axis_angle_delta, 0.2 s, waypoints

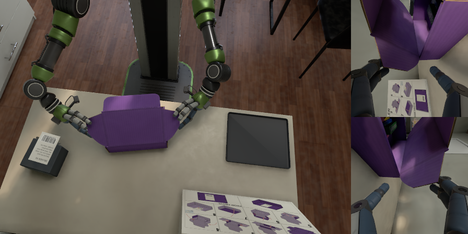R 583 -152 116, 42 90 -9, -6 12 99, 86, tips 0 -52 145, 12 52 147, -12 50 147. L 504 186 116, 80 -59 -8, 0 13 -99, 86, tips 0 52 145, 12 -51 146, -12 -51 146. Base. Camera 879 194 1034, -39 -3 -92, -12 99 2

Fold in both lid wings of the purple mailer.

right position: 0.3 -1.5 0.4; rotation: 0.14 0.16 -0.98 2.6; gripper: 10.9; thumb: 0.0 -1.1 0.0; index: 0.0 1.3 0.0; middle: 0.0 1.2 0.0
left position: -0.3 1.6 0.4; rotation: -0.16 0.20 0.97 2.1; gripper: 10.8; thumb: 0.0 1.1 0.0; index: 0.0 -1.4 0.0; middle: 0.0 -1.1 0.0
